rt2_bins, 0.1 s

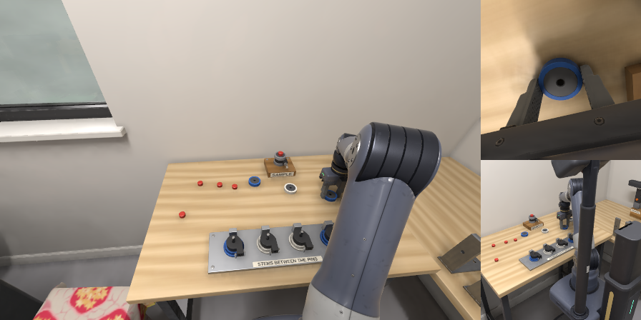R 504 -241 15, -1 0 -100, 0 -100 0, 49. Base. Camera 27 145 584, 78 -7 -62, -9 -100 0

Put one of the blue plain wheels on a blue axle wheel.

0 127 128 130 128 128 128 165 128 128 128
